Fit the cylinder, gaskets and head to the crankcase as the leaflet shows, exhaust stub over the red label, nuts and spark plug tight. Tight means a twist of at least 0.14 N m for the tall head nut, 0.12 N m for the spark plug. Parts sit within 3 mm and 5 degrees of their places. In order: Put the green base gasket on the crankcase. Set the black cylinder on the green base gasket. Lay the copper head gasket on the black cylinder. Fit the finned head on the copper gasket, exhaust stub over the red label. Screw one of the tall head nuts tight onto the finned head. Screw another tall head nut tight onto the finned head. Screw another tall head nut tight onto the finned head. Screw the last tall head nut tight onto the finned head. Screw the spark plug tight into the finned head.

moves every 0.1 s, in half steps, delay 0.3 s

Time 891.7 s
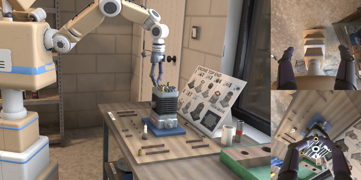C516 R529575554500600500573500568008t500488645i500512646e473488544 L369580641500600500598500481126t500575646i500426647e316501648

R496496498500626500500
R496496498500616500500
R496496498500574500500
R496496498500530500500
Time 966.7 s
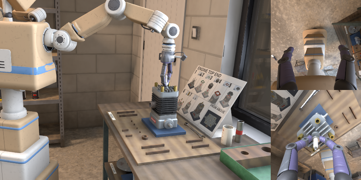C516 R539573548499600500435500424015t500484646i500515646e479491560 L369580641500600500598500481126t500575646i500426647e316502648

R497496501500626500500
R498496499500624500500
R498496499500622500500
R498496499500624500500
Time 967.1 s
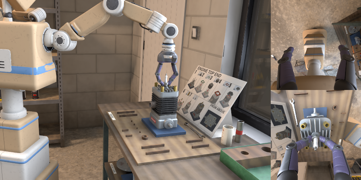C516 R539573548500600500400500491015t500483646i500515646e477489559 L369580641500600500598500481126t500575646i500426647e316502648

R498496499500624500500
R498496499500624500500
R498496499498624499500
R498496499500622500500
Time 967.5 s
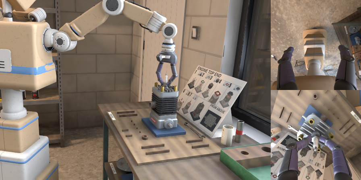C516 R539573548500600501429499571015t500483646i500515646e476488556 L369580641500600500598500481126t500575646i500426647e316502648

R498496499500622500500e511514497
R499496497500624500500
R499496497500624500500
R499496497500622500500
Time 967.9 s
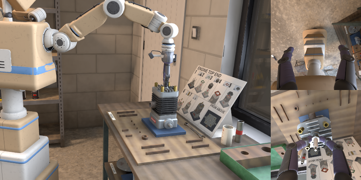C516 R539573548500600501510499599015t500483646i500515646e477490553 L369580641500600500598500481126t500575646i500426647e316502648

R497496496500622500500
R496496498500622500500
R496496498500624500500e514522503
R496496498500624500500
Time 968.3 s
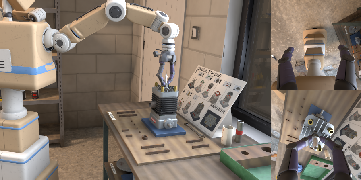C516 R540573548500600500589500546015t500483646i500515646e479494551 L369580641500600500598500481126t500575646i500426647e316501648

R496496498500624500500
R496496498500616500500
R496496498500576500500
hold
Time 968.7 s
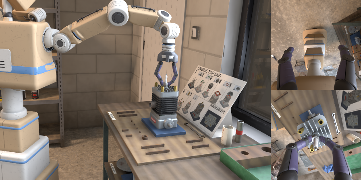C516 R540573548500600500596500472015t500483646i500515646e481497551 L369580641500600500598500481126t500575646i500426647e316501648

hold
hold
Rt500507498i500490497
R496494498500492500500t500499500i500499500
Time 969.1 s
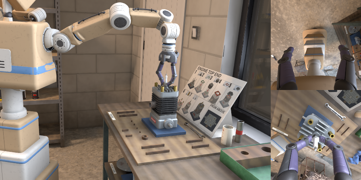C516 R540573548500600500574500433015t500483646i500515646e483500552 L369580641500600500598500481126t500575646i500426647e316501648

R496494498500454500500t500498500i500502500
R496494498500410500500t500496500i500504500
R494496499500388500500t500495499i500508499
R492498498500380500500t500495500i500507500
R495498497501382498500t500497500i500504500
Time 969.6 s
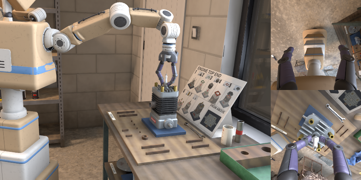C516 R540573548500600500582500443019t500481646i500516647e483500552 L369580641500600500598500481126t500575646i500426647e316501648

R496496498501380498500t500499500
R496496498500380500500t500501500e488480509
R496496498500382500500
R496496498500384500500
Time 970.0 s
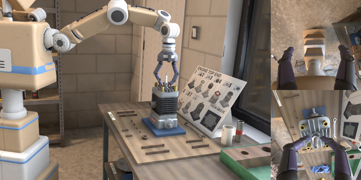C516 R540573548500600500598500521031t500475646i500523646e480495551 L369580641500600500598500481126t500575646i500426647e316501648

R496496498501384498500
R496498498500380500500
R496498498500380500500
R498496499500382500500
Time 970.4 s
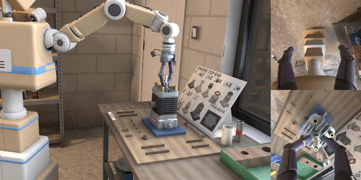C516 R540573548500600500550500587030t500476646i500523646e478491553 L369580641500600500598500481126t500575646i500426647e316502648

R498496499501382498500
R496496498502382501500
R496496498500384500500
R496496498501384498500
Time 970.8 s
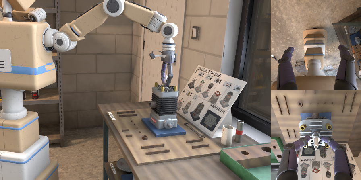C516 R540573548500600499467500595030t500476646i500523646e476489555 L369580641500600500598500481126t500575646i500426647e316501648

R496498500501382498500
R496496498500382500500
R498496499500380500500
R498496499500384500500
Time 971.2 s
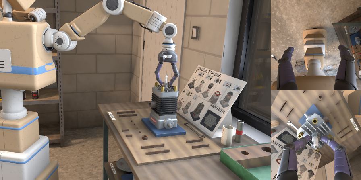C516 R539573548500600500408500538030t500476646i500523646e476488557 L369580641500600500598500481126t500575646i500426647e316501648

R496498498502382501500
R496498498502380501500e517524507
R496498498501380498500
R496496498501382498500
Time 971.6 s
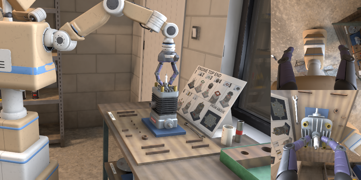C516 R540573548500600499410500457030t500476646i500523646e477489560 L369580641500600500598500481126t500575646i500426647e316501648

R496496500502384501500
R496496498502384501500
R496498498500382500500
R496498498500382500500
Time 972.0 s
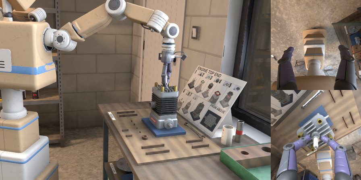C516 R540573548500600500473500404030t500476646i500523646e480492562 L369580641500600500598500481126t500575646i500426647e316501648

R496498500500390500500
R496498500502428501500
hold
R495498497
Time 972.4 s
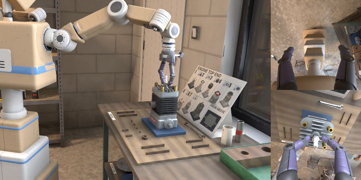C516 R540573548500600500554499416030t500476646i500523646e482497561 L369580641500600500598500481126t500575646i500426647e316501648

hold
Rt500505500i500495500
hold
R496500498t500505500i500495500
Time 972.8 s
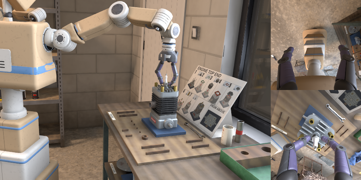C516 R540573548500600500577500437030t500476646i500523646e483499560 L369580641500600500598500481126t500575646i500426647e316501648

Rt500505500i500495500
R496498498500508500500t500502500i500495500
R496496498500546500500t500499500i500495500
R496498498500590500500t500504498i500496498
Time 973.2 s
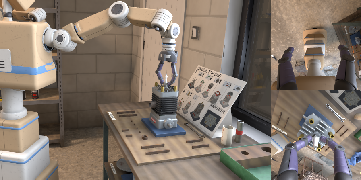C516 R540573548500600500577500436020t500481646i500518647e483499560 L369580641500600500598500481126t500575646i500426647e316501648

R496498500498614499500t500510496i500489495
R496496500498618499500t500515494i500483492
R496496500500618500500t500514495i500482492
R496496498501618498500i500481492
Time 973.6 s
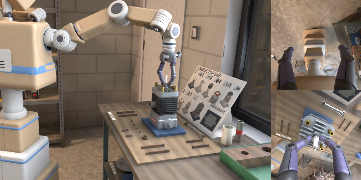C516 R540573548499600500554501416018t500481646i500516647e483497560 L369580641500600500598500481126t500575646i500426647e316501648

R496496498498620499500
R496496498498620499500
R496496498500616500500
R496496498500618500500
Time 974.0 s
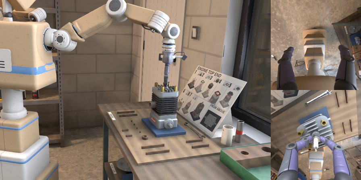C516 R540573548500600501473500404015t500484646i500516646e480492561 L369580641500600500598500481126t500575646i500426647e316501648

R496496498500620500500
R496496498498618499500
R498496499498618499500
R498496499500618500500
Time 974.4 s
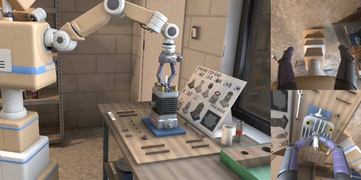C516 R539573548500600500406500466015t500484646i500516646e477489559 L369580641500600500598500481126t500575646i500426647e316501648

R498496499500620500500
R498496499500618500500
R498496499498618499500
R498496499500620500500
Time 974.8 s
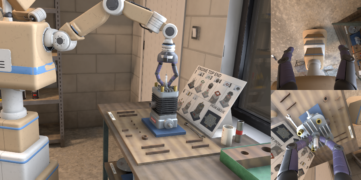C516 R539573548500600500408500538015t500484646i500516646e477488557 L369580641500600500598500481126t500575646i500426647e316501648

R498496499500618500500
R498496499500616500500
R498496499500618500500
R498496499500620500500e508514498
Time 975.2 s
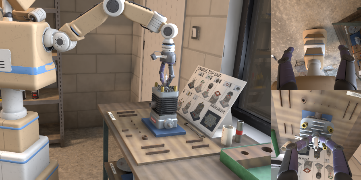C516 R539573548500600500468500595015t500484646i500516646e477489554 L369580641500600500598500481126t500575646i500426647e316501648

R499496497500618500500
R497496496498620499500
R496496498498618499500
R496496498500620500500
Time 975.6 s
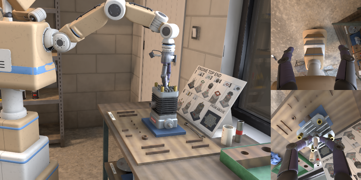C516 R539573548500600501548500588015t500483646i500515646e478491552 L369580641500600500598500481126t500575646i500426647e316501648

R497496496500620500500
R497496496500620500500
R496496498500616500500
R496496498500610500500
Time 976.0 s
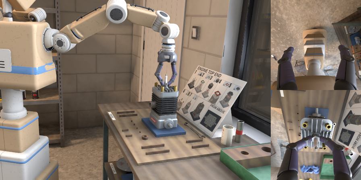C516 R539573548500600500599500510015t500484646i500515646e481496551 L369580641500600500598500481126t500575646i500426647e316501648

R496496498500572500500
hold
hold
hold
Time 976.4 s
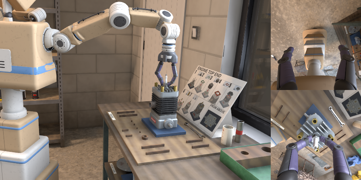C516 R540573548500600500582501443015t500483646i500515646e483500552 L369580641500600500598500481126t500575646i500426647e316501648

R495494497t500507498i500491497
R495492497499492497500t500500501i500499500
R496492498499452497500t500498500i500502500
R496494498500408500500t500497499i500504500e488478500
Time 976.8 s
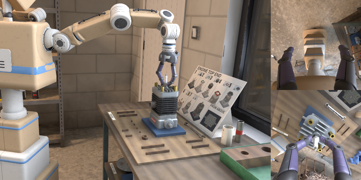C516 R540573548500600500574501433015t500483646i500515646e483501552 L369580641500600500598500481126t500575646i500426647e316501648

R495496497500382500500t500495499i500507500
R494498499500376500500t500495499
R496498500500376500500
R496498498500378500500t500499500
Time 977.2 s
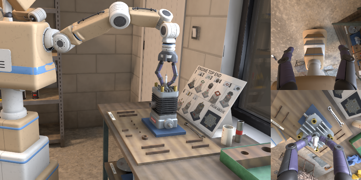C516 R540573548501600500591499459021t500480647i500517646e482499551 L369580641500600500598500481126t500575646i500426647e316501648

R496496498500378500500
R496496498500378500500t500501500
R496496498500380500500
R496496498500386500500
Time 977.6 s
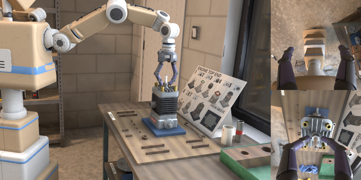C516 R540573548500600500589500545031t500475646i500523647e479494551 L369580641500600500598500481126t500575646i500426647e316501648

R496496498501426498500
hold
R496498500502496501500
R496496498500500500500
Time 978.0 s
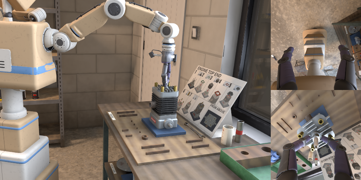C516 R540573548500600499524501597031t500476646i500523647e477490553 L369580641500600500598500481126t500575646i500426647e316501648

hold
hold
R498498499t500504500i500495500
R498500499
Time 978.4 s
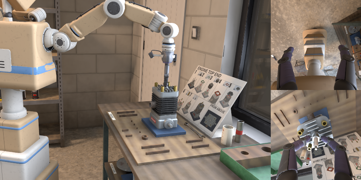C516 R539573548500600500512500599031t500476646i500523647e477490553 L369580641500600500598500481126t500575646i500426647e316501648

Rt500504500i500495500
R496498498500508500500t500504500i500495500
R496498498500542500500t500504500i500495500
R496498498500580500500t500504500i500498500
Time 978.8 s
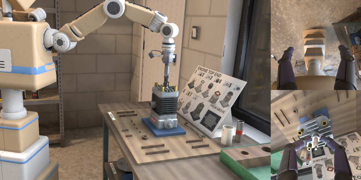C516 R540573548500600500512500599025t500479646i500520647e477490553 L369580641500600500598500481126t500575646i500426647e316501648

R496498498500600500500t500501500i500496499
R496498498501604498500t500506498i500489496
R496498498501604498500t500511495i500482492e510516499
R496498498500606500500t500513494i500480491
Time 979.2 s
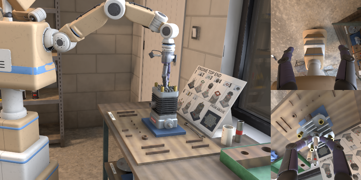C516 R539573548500600500540500592018t500482646i500517647e478491552 L369580641500600500598500481126t500575646i500426647e316501648

R496496498502606501500t500513495i500480492
R496496498500604500500
R496496498500604500500
R496496500500604500500
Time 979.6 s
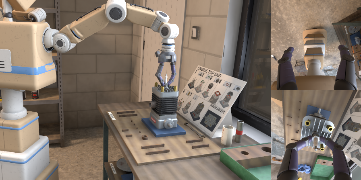C516 R540573548500600500591500540016t500484645i500516646e479494551 L369580641500600500598500481126t500575646i500426647e316502648

R496496500500606500500e512522507
R496496500500596500500
R496498500500564500500
hold
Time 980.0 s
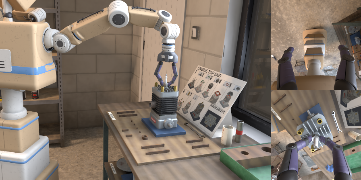C516 R540573548500600500594500467015t500483646i500515647e482499551 L369580641500600500598500481126t500575646i500426647e316502648

hold
hold
R496494498t500507498i500490497
R496492498501492498500t500499500i500499500
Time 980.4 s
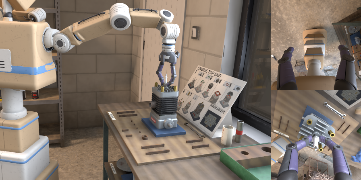C516 R539573548500600500569500428015t500483646i500515647e483501552 L369580641500600500598500481126t500575646i500426647e316501648

R496492498501452498500t500498500i500502500
R496494500500406500500t500496500i500504500
R494496499500380500500t500494499i500508499
R494498499500374500500
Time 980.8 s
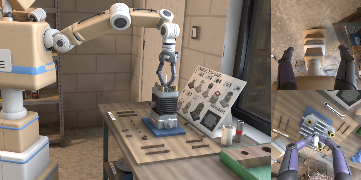C516 R540573548500600500573500431018t500481646i500516647e483501552 L369580641500600500598500481126t500575646i500426647e316501648

R496496498500376500500t500498500i500504500
R496496498500378500500
R496498498501376498500
R496496498501374498500
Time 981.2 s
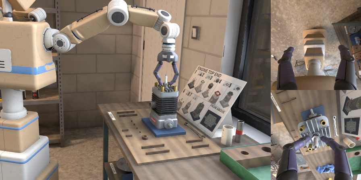C516 R540573548500600500598500519031t500475646i500523646e480495551 L369580641500600500598500481126t500575646i500426647e316501648

R496496498500376500500
R496496498500378500500
R496498498500376500500
R496496498501376498500
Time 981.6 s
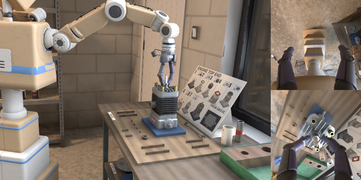C516 R539573548500600500547500588031t500476646i500524647e478491552 L369580641500600500598500481126t500575646i500426647e316501648

R496496498501378498500
R498496499500376500500
R496496498500376500500
R496498498500376500500
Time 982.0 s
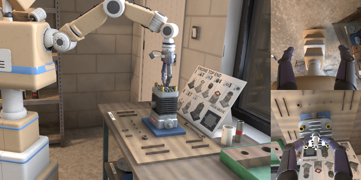C516 R539573548500600500472500596031t500476646i500524647e477489554 L369580641500600500598500481126t500575646i500426647e316501648

R496496498501378498500
R498496499501376498500e508508518
R498496499500374500500
R496498498500374500500
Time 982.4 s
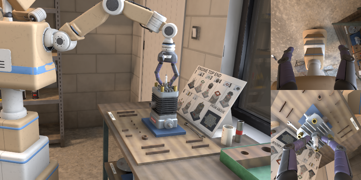C516 R539573548500600500408500540031t500476646i500524647e476488556 L369580641500600500598500481126t500575646i500426647e316501648

R496498498502376501500
R496496498502378501500
R496496498501378498500
R496496500501382498500
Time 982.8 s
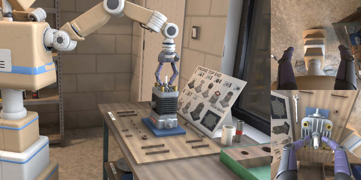C516 R540573548500600499412500453031t500476646i500524647e477489560 L369580641500600500598500481126t500575646i500426647e316501648

R496498500502426501500
hold
hold
hold
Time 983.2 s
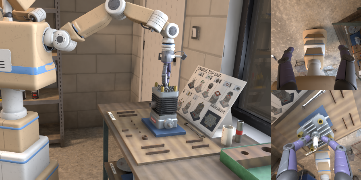C516 R539573548500600500478500402031t500476646i500524647e480492562 L369580641500600500598500481126t500575646i500426647e316501648

Rt500505500i500494500
R498498499
R498500499t500505500i500494500
Rt500505500i500494500
R496498498498506499500t500505500i500494500
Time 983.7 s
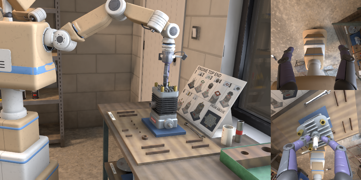C516 R539573548500600500480500402026t500479646i500521647e480492561 L369580641500600500598500481126t500575646i500426647e316501648

R496498498500544500500t500501500i500498499
R496498498501586498500t500507497i500488495
R496498498501610498500t500515493i500478489
R496498498500612500500t500519491i500471486
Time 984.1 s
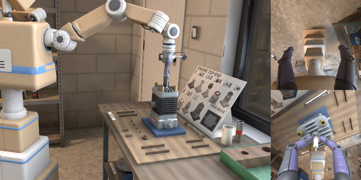C516 R540573548500600500478500402018t500483646i500517647e480492561 L369580641500600500598500481126t500575646i500426647e316501648

R496496500500616500500i500472486
R496496500500614500500
R497496501500614500500
R498496499500612500500
